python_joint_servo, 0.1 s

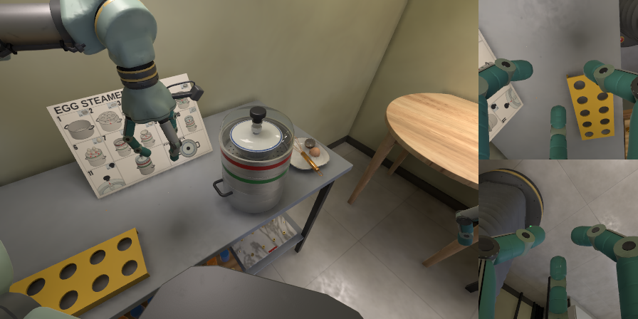R joints 127 71 -113 128 -111 114 -52, 349 -345 217, 0 0 -100, -36 -93 0, 30, tips 0 -23 146, 20 12 146, -20 12 146. L joints 129 53 -112 117 -100 107 -94, 406 266 264, 0 -1 -100, -48 -87 0, 57, tips 0 36 147, 31 -18 146, -32 -18 147. Torso joints 380. Base. Head 14 44. Camera 105 19 569, 70 17 -70, 24 -97 0
right.servo_j([2.217, 1.243, -1.966, 2.231, -1.939, 1.990, -0.905])
right.gripper.move(0.030)
right.move_thumb(0.000, -0.023, 0.146)
right.move_index(0.020, 0.012, 0.146)
right.move_middle(-0.020, 0.012, 0.146)
left.servo_j([2.243, 0.932, -1.957, 2.049, -1.748, 1.867, -1.635])
left.gripper.move(0.057)
left.move_thumb(0.000, 0.036, 0.147)
left.move_index(0.031, -0.018, 0.146)
left.move_middle(-0.032, -0.018, 0.147)
torso.move(0.380)
base.move(0.000, 0.000, 0.000)
head.move(0.243, 0.769)

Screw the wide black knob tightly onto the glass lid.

right.move_thumb(0.000, -0.024, 0.146)
right.move_middle(-0.020, 0.012, 0.147)
left.servo_j([2.270, 1.103, -2.020, 2.171, -1.829, 1.896, -1.636])
left.move_middle(-0.032, -0.018, 0.146)
